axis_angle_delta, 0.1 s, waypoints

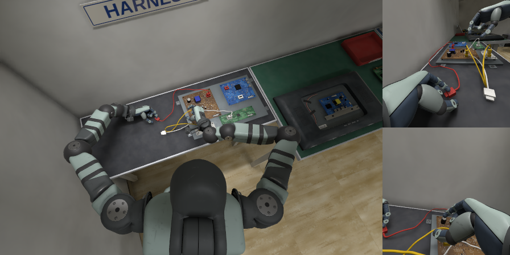R 506 2 116, 34 55 -76, 94 -19 28, 19, tips 13 17 104, 13 62 105, 5 36 62, -8 34 55. L 521 189 15, -41 -53 -74, -79 62 -1, 12, tips 13 -22 104, 13 -57 106, 5 -37 62, -8 -34 55. Base. Camera 107 10 985, 35 -2 -94, -3 -100 1

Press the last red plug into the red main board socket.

right position: -0.6 4.5 -0.2; rotation: 0.60 0.31 -0.73 9.5; gripper: 2.0; thumb: 0.0 -0.1 0.1; index: 0.0 0.0 0.0; middle: 0.0 0.0 0.0; ring: 0.0 0.0 0.0
left position: 0.0 0.0 -0.1; rotation: 0.78 0.57 -0.27 0.1; gripper: 1.2; thumb: 0.0 0.0 0.0; index: 0.0 -0.1 0.0; middle: 0.0 0.0 0.0; ring: 0.0 0.0 -0.1
base: 0.0 -0.1 0.0
